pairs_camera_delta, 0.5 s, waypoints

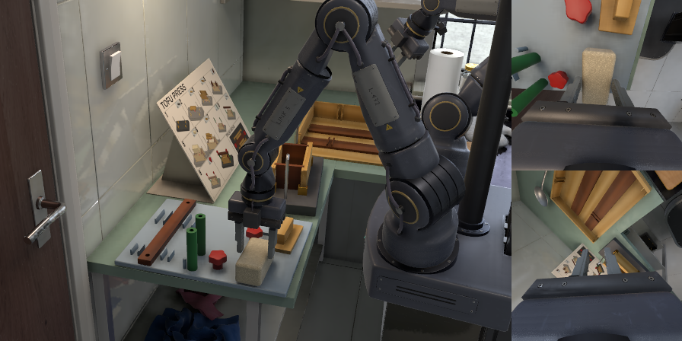R 362 -291 1688, -43 60 67, 42 79 -44, 29. L 0 166 1298, -3 89 45, 96 15 -25, 57. Base. Camera 1598, 3 -89 -45

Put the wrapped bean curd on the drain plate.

R: position x=+0 y=+0 z=+0 | L: position x=+8 y=-82 z=-5 rotation rx=+0.0 ry=-1.1 rz=-0.7 grip=-1 | base forward=+0 left=+0 turn_left=+0.0
